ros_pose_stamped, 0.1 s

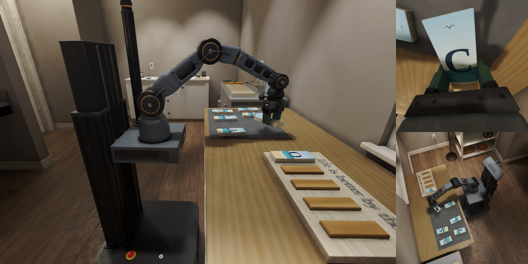R 612 97 885, -1 3 -100, 86 51 0, 55. Base. Camera 298 -788 1183, -5 92 -38, 100 5 -1
pose: {position: {x: 0.6118, y: 0.0969, z: 0.8851}, orientation: {x: -0.497, y: -0.868, z: -0.009, w: 0.012}}
gripper: {position: 0.0553}
base: {forward: 0.0000, left: 0.0000, turn_left: 0.000}

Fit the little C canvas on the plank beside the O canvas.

pose: {position: {x: 0.6106, y: 0.0664, z: 0.8860}, orientation: {x: -0.571, y: -0.821, z: -0.010, w: 0.011}}
gripper: {position: 0.0454}
base: {forward: 0.0002, left: 0.0000, turn_left: 0.000}
